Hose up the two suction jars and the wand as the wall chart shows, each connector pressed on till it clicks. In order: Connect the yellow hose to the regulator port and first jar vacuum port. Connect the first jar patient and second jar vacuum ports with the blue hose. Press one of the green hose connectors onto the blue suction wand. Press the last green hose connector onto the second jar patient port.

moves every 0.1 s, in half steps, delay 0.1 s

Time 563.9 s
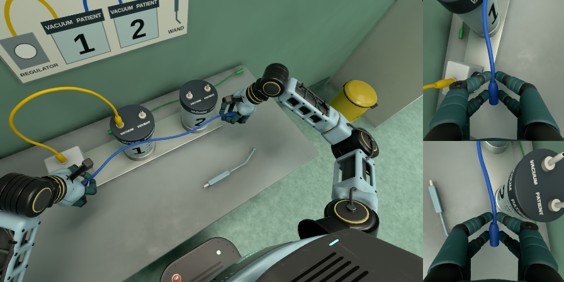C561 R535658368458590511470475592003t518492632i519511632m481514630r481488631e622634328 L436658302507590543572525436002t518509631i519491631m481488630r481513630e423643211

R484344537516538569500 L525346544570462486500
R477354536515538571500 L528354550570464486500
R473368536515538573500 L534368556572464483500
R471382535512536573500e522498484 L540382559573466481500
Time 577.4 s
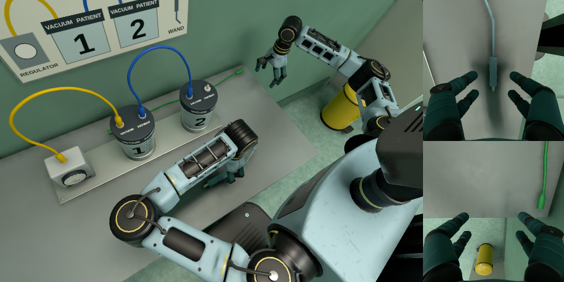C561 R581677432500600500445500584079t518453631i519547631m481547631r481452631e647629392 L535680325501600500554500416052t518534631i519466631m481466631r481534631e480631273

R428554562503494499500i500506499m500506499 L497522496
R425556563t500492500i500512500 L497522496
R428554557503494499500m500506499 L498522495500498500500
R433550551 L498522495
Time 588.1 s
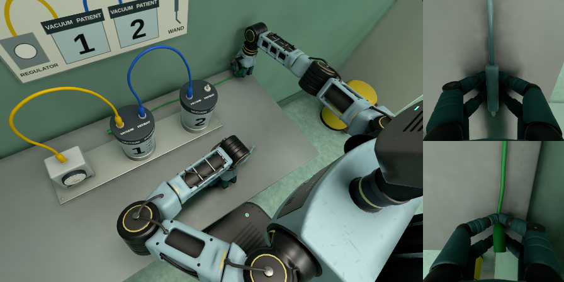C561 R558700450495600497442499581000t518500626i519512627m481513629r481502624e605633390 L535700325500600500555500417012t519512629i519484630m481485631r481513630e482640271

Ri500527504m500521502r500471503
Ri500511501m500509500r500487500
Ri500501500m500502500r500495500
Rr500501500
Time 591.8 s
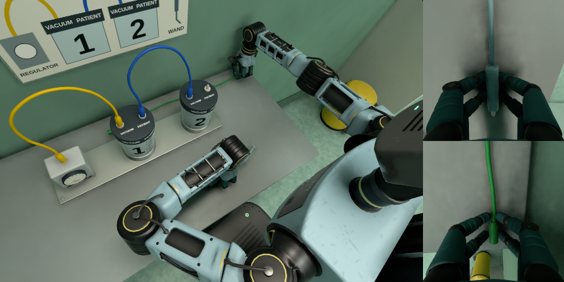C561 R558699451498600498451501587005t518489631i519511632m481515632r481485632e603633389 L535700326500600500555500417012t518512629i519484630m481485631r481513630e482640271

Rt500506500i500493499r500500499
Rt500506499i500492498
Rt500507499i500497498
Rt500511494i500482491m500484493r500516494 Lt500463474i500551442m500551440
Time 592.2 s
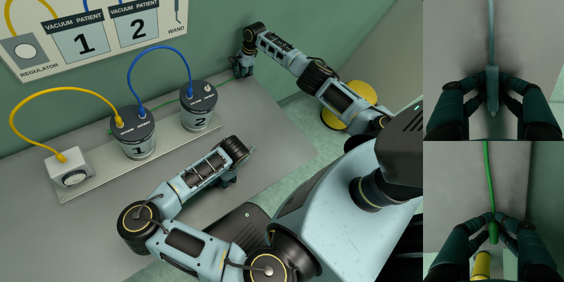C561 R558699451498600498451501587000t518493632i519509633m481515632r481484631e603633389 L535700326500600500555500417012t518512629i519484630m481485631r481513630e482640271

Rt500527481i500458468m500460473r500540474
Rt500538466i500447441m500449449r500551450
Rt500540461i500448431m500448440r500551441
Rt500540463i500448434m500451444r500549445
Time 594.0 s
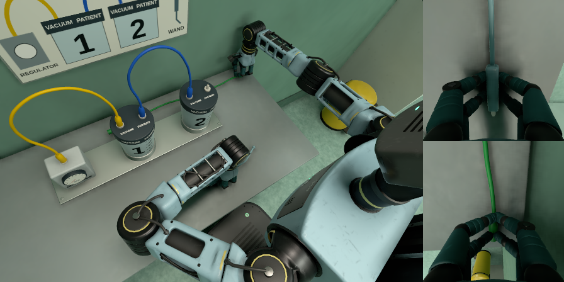C561 R558698451499600499451501587000t519500627i519507632m481508629r481492629e602632389 L535700325500600501555500417012t518513630i519484630m481485631r481514630e482640271

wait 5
Rt500533470i500450436m500454447r500546448
Rt500519485i500459462m500464470r500536470
Rt500490501i500488489m500496496r500503496
Rt500469503i500525499m500524502r500477502
Rt500471503i500529501m500529502r500472502
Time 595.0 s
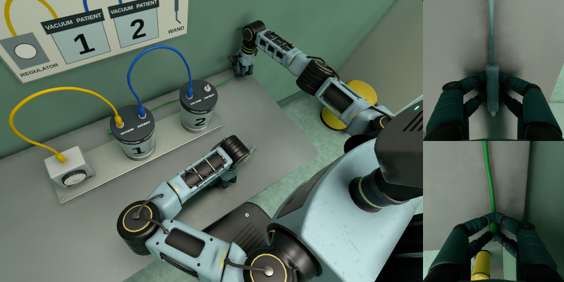C561 R558698451499600499451501587000t519495628i519505630m481508629r481492629e602632389 L535700326500600500555500417012t518513630i519484630m481485631r481514630e482640271

Rt500478502m500529503r500472503
Rm500513501r500487501
Rm500503500r500497500 Lt501463475
hold
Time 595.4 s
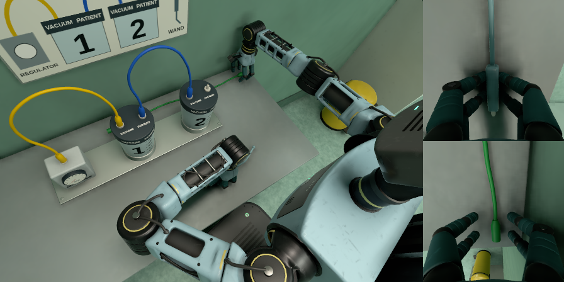C561 R558698451499600499451501587050t519466631i519533631m481535631r481465631e602632389 L535700326500600500555500417012t518513630i519484630m481485631r481514630e482640271

hold
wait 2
R503496495
R503492495499500502500
R503488495
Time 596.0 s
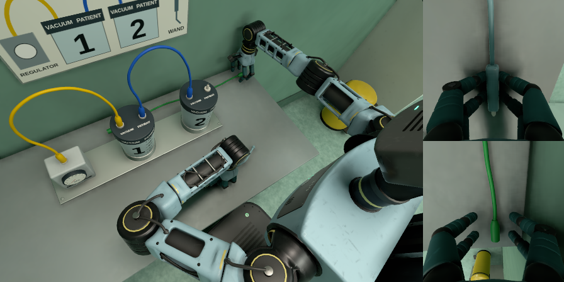C561 R558698451499600499451501587052t519466631i519534631m481535631r481466631e602632389 L535700326500600500555500417012t519513630i519484630m481485630r481514630e482640271

R503478495
R503468495501500503500
R503462495
R503464495
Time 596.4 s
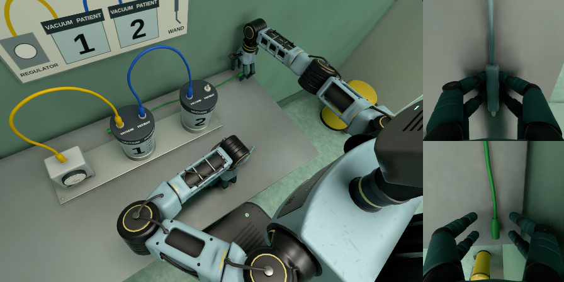C561 R558695451499600498451501587052t519466631i519534631m481535631r481466631e605632390 L535700326500600500555500417012t519513630i519484630m481485630r481514630e482640271

R502472496
R500480496
hold
R502492496
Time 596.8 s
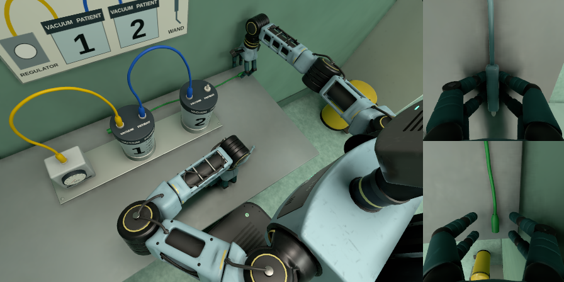C561 R558691451498600499451500587052t519466631i519534631m481535631r481466631e607631391 L535700326500600500555500417012t519513630i519484630m481485630r481514630e482640271

hold
hold
hold
R503510495501498498500t500505500i500495500m500495500r500505500
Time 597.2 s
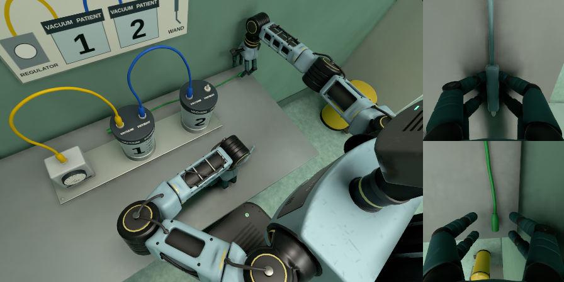C561 R558690451498600499451500587052t519466631i519534631m481535631r481466631e608631391 L535700326500600500555500417012t519513630i519484630m481485630r481514630e482640271

R503524495501496498500
R500536496501494498500t500505500i500495500m500495500r500505500
R500538496t500505500i500495500m500495500r500505500
R500536496500496500500t500505500i500495500m500495500r500505500
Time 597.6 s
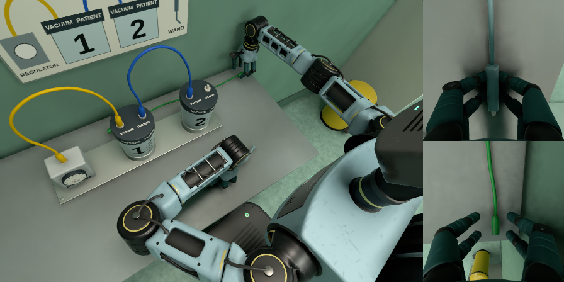C561 R559694451499600499449500586042t519471631i519529631m481530631r481470631e606632391 L535700326500600500555500417012t519513630i519484630m481485630r481514630e482640271

R502532496500496500500t500505500i500494500m500495500r500505500
R500526496t500505500i500494500m500495500r500505500
R502518496t500505500i500494500m500495500r500505500 Lt499464475m500550439r500450444
Rt500505500i500494500m500495500r500505500
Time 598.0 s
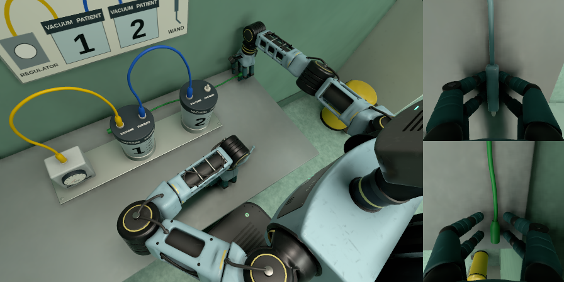C561 R558699451499600498448501585029t519477631i519523631m481524631r481476631e603633389 L535700326500600500555500417012t519513630i519484630m481485630r481514630e482640271

R503502495t500505500i500494500m500495500r500505500
Rt500505500i500494500m500495500r500505500
Rt500505500i500494500m500495500r500505500
Rt500505500i500494500m500495500r500504500
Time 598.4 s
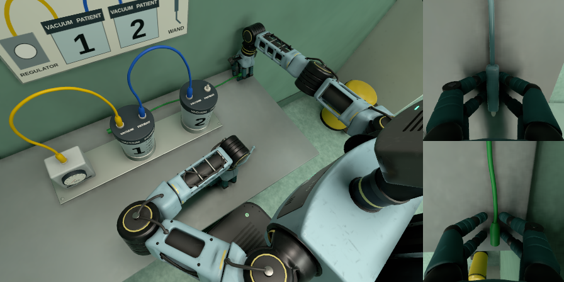C561 R558700451499600499447500585016t519483631i519516631m481519631r481482631e601633388 L535700326500600500555500417012t518513630i519484630m481485630r481514630e482640271

Rt500505500i500494500m500495500r500505500
Rt500505500i500494500m500495500r500504500
Rt500505500i500494500m500498500r500499500
R503500495t500505500i500494500m500500499r500499500
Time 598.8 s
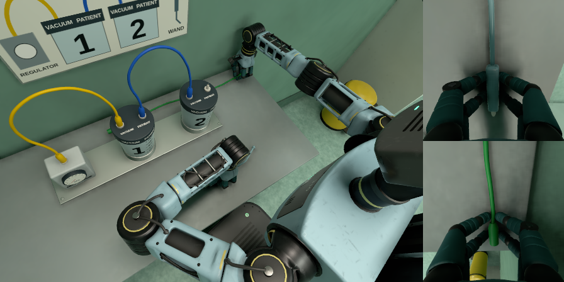C561 R558700451499600499447500585005t519489631i519510632m481516631r481485631e602633388 L535700325500600500555500417012t518513630i519484630m481485630r481514630e482640271

Rt500506500i500493499
Rt500507499i500492499
Rt500512494i500482491m500485494r500515494
Rt500528482i500459469m500461476r500540475
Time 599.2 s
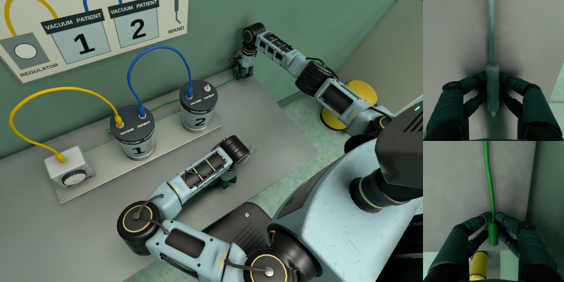C561 R558700451499600499447500585003t519490633i519510633m481516631r481484631e602633388 L535700325500600501555500417012t518513630i519484630m481485630r481514630e482640271

Rt500540465i500448440m500449451r500551450
Rt500543460i500448432m500449443r500552441
Rm500450444r500552442
hold
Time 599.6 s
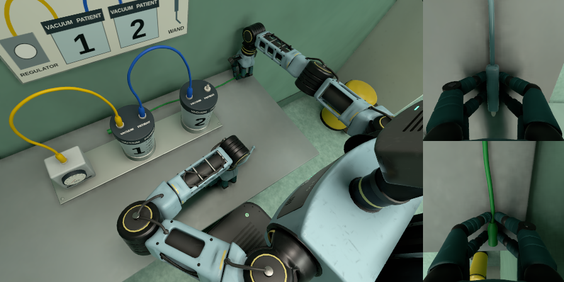C561 R558700451498600499448500585002t519491632i519509632m481511629r481486631e602633388 L535700326500600500555500417012t518513630i519484630m481485630r481514630e482640271

Ri500448433
Rt500543461
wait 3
R506492480 L504492500506512501500
R510482463500504500500 L509484505512528499500
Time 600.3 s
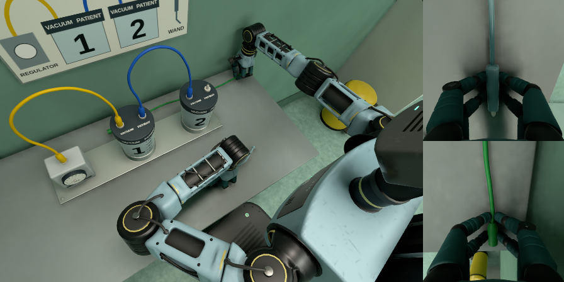C561 R558700451499600499448500585002t519490632i519508632m481511629r481486631e602633388 L535700326500600501555500416012t518513630i519484630m481485630r481514630e482640271

R514474442496516500500 L518478509519544498500
R514470429490530502500 L527476514521554498500
R507470416484546501500 L536474518524558497500
R503472407481558502500e561514504 L542474524524560497500
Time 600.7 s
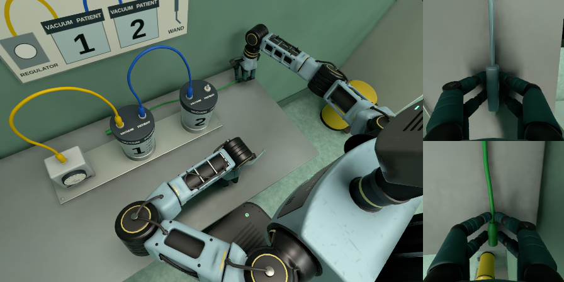C561 R560696440498600495460503591002t519490632i519508632m481511629r481486631e618638392 L539697328503599512530510405012t518513630i519484630m481485630r481514630e481638270

R497472400479564502500 L548476529526560498500
R496474394476566503500 L553476532526560498500
R494474389476566503500 L556476535526560498500t500464476
R491476385476566503500 L560476537526560498500
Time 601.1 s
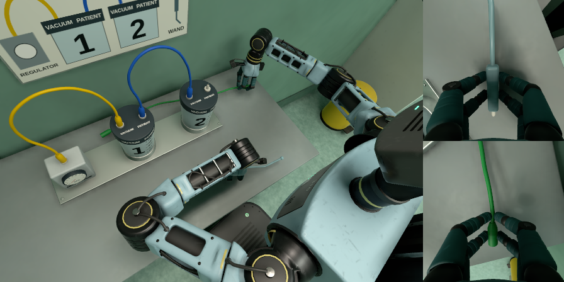C561 R559692424493599486494514599002t519490632i519508632m481511629r481486631e629641391 L548693334510597523497524403012t518513630i519484630m481485630r481514630e482637274

R488476384476568503500 L559476539524560497500e510490530
R486478383476568503500 L560478540524562497500e511490531
R485480384476568503500 L558478541527562496500e512488529
R485480389476566503500 L556480540527560496500e512494524
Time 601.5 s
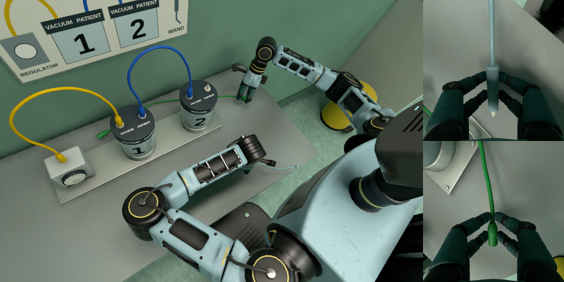C561 R557689405484596479530526592002t519490632i519508632m481511629r481486631e637644390 L558689341521593531465537414012t518513630i519484630m481485630r481514630e484635279

R485482393476566503500 L552482540527560496500
R484484400476566503500 L546484537525560495500
R483486410478564504500 L540484536524556497500
R485488420480556503500 L532486534521550498500
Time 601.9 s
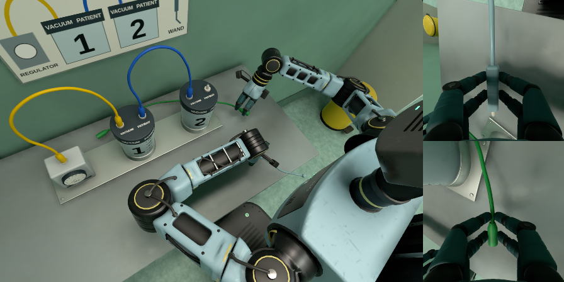C561 R555687391475593475557535574002t519490632i519508632m481511629r481486631e642646388 L565687347533588534442547433012t518513630i519484630m481485630r481514630e486635282

R485490432485542503500 L525488531517536497500
R486494444490528502500 L518492527510524498500
R489496461493514501500 L511494519
hold
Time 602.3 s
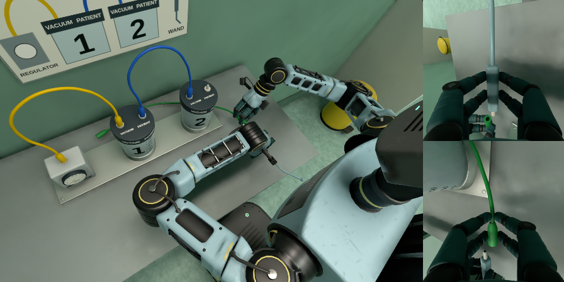C561 R552685381467591475572541556002t518490632i519508632m481511629r481486631e645648386 L569685352540585533431552450012t518513630i519484630m481485630r481514630e488635285

L501498503503500499500
L501498498503500499500
hold
hold
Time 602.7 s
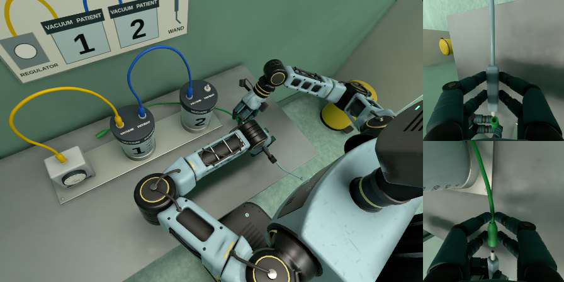C561 R552685379467591474572542555002t518490632i519508632m481511629r481486631e645648386 L570685353541585534431553452012t518513630i519484630m481485630r481514630e488635286

Ri500449434 L499500497
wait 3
L497500496
R498498499
hold
hold
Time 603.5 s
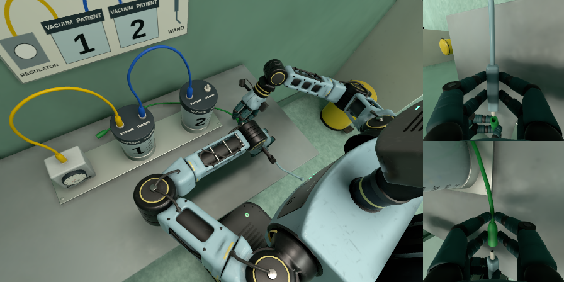C561 R552685379467591474572542555002t518490632i519508632m481511629r481486631e645648386 L569685353541584534431553452012t518513630i519485630m481485630r481514630e488635285

hold
R502498496502502501500
R503496495506504505500
R506494492512508508500
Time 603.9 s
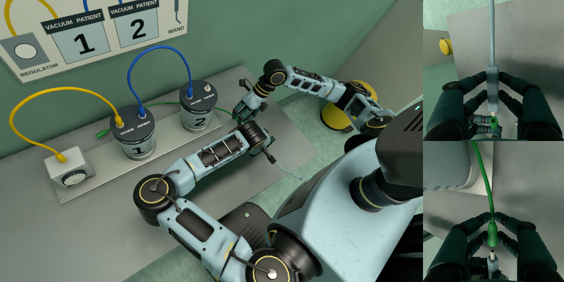C561 R551685379467591474572542554002t518490632i519508632m481511629r481486631e645648386 L569685353541584534431553452012t518513630i519485630m481485630r481514630e488635285

R510492489513508509500
R511490488514510512500e533482497
R511490488511508510500
R510494485508506506500
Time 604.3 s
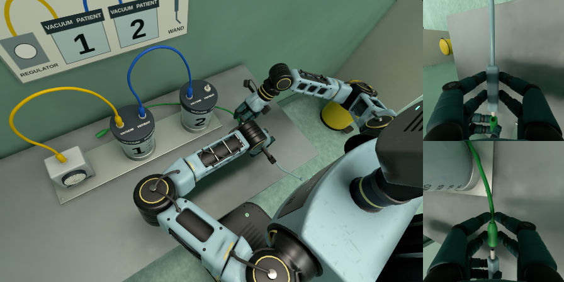C561 R553684378461590483573542554002t518490632i519508632m481511629r481486631e649647385 L569685353541584534431553452012t518513630i519485630m481485630r481514630e488635285

R510496485
R509498487
R509498487502500501500
R509498487
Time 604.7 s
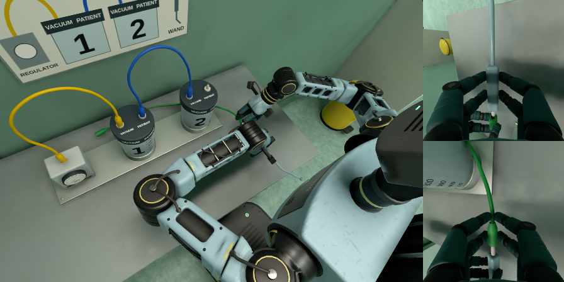C561 R554684376458590486573542554002t519490632i519508632m481511629r481486631e653645385 L569685353541584534431553452012t518513630i519485630m481485630r481514630e488635285

R510498485
R509498487
R507498486
R509500487
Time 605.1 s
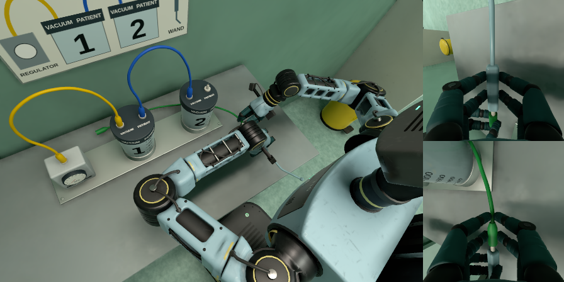C561 R556684375458590486573542554002t519490632i519508632m481511629r481486631e654644385 L569685353541584534431553452012t518513630i519485630m481485630r481514630e488635285

R509500487
R510500485 L498498499
R511498483 L495498502
R512498481 L493498505
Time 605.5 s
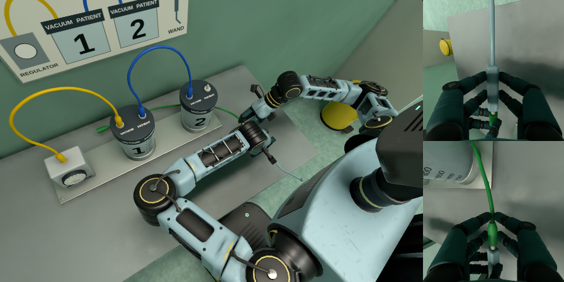C561 R557684373458590487573542554002t519490632i519508632m481511629r481486631e656644384 L570685353542584534431553452012t518513630i519485630m481485630r481514630e488635285

R512500481 L489498508
R512500481 L491500509
R514500478 L487498512
R515500476 L486498513t500461468i500551446m500551444r500450445
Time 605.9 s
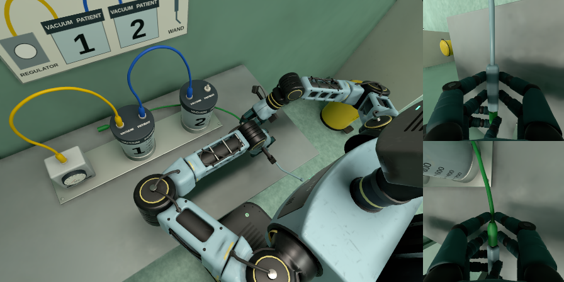C561 R558684372457590487573542554002t519490632i519508632m481511629r481486631e657643384 L570685353542584533430554452012t518513630i519485630m481485630r481514630e488635285

R515500474 L483498516
R515500474
R515500474 L483498516
hold
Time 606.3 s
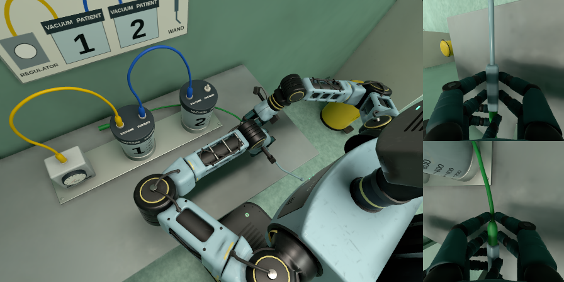C561 R559684371457589488573542554002t519490632i519508632m481511629r481486631e658642384 L570685353542584533430554452012t519512629i519484630m481485630r481513630e488635285

R510500480 L484498514
R506500483 L485500512
R504500488 L488500510
R502500492 L490500506
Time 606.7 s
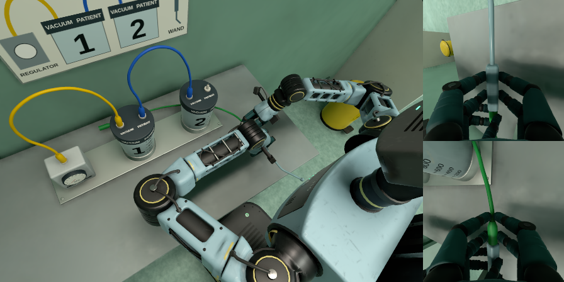C561 R558684371457589488573542554002t519490632i519508632m481511629r481486631e658642384 L570685353542584533430554452012t519512629i519484630m481485630r481513630e488635285

R499500493 L494498504
R497498496 L496498500
R496498500 L496498498
R495498504 L499500497
